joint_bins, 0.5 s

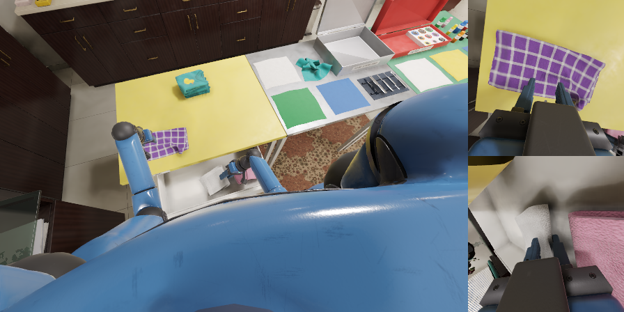R joints -1 -5 74 46 -75 -13, 357 -55 729, 0 69 -72, 0 -72 -69, 28. L joints 3 13 96 1 -87 -3, 575 243 920, 38 1 -92, 0 -100 -1, 43. Torso joints 730. Base. Camera 62 -19 1637, 40 -13 -91, -31 -95 0

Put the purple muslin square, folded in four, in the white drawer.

137 118 165 114 105 142 108 128 128 128 128 128 128 117 128 128 128 128
